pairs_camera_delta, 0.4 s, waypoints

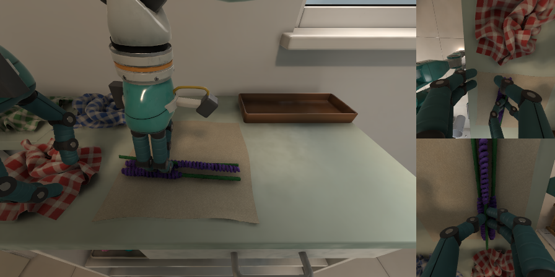R -80 34 276, -8 73 68, -5 68 -73, 0, tips 0 -8 145, 12 10 146, -12 9 146. L -193 39 196, 0 75 67, 1 -67 75, 30, tips 0 24 146, 12 -23 147, -12 -23 147. Base. Head 0 42. Camera 1048, 0 -74 -67

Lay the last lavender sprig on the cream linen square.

R: position x=+0 y=+3 z=+0 rotation rx=-0.1 ry=+0.5 rz=+0.1 grip=-1 thumb thumb_x=+0 thumb_y=+4 thumb_z=-2 index index_x=+0 index_y=-4 index_z=-1 middle middle_x=+0 middle_y=-3 middle_z=-1 | L: position x=+0 y=+0 z=+0 thumb thumb_x=+0 thumb_y=+0 thumb_z=+0 index index_x=+0 index_y=+1 index_z=+0 middle middle_x=+0 middle_y=+0 middle_z=+0
